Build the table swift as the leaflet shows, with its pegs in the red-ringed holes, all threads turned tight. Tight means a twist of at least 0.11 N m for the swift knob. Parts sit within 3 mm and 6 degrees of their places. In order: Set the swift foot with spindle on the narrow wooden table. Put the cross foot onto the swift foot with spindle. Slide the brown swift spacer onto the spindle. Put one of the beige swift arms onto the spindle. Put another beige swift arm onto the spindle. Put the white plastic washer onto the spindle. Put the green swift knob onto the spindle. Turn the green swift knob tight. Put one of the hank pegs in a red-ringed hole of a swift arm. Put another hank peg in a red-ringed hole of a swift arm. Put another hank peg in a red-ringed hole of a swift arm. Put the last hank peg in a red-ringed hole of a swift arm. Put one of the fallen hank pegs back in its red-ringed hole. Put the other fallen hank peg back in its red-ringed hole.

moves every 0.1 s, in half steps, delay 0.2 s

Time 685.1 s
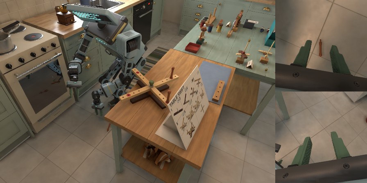C542 R380754517508568427419462456042e367732632 L419832539508597476408516536040e481751582

R500516500e501516498 L501516502e500514500
R500532500502500499500e501536498 L502530501e502530501
R500544500e503548497 L503544503e502542499
R502552499e504552499 L502552501502500499500e497544497
R502552499e502552499 L500550500e495544497
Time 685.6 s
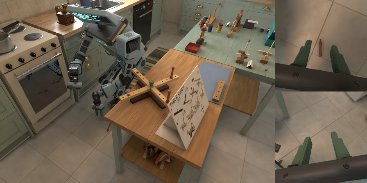C542 R380759517508569428419463455042e368739632 L419837539508597476408516536040e481756582

R500544500e499550498 L498544501500500500500e498544501
R498538501e497550497 L498540501e502544501
R498538501e497550497 L500538500e504546501
R499538498e497550497 L501540498e504546501
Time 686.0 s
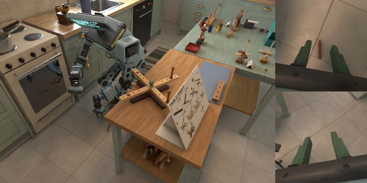C542 R381769517508569428419463455042e368747632 L419847539508597477408516536040e480763581

R499538498e497550497 L500540500e502546501
R500538500e497552497 L500538500e502546499
R500536500e497552497 L498536499e502546501
R500530500e496550495 L498532499e505546503
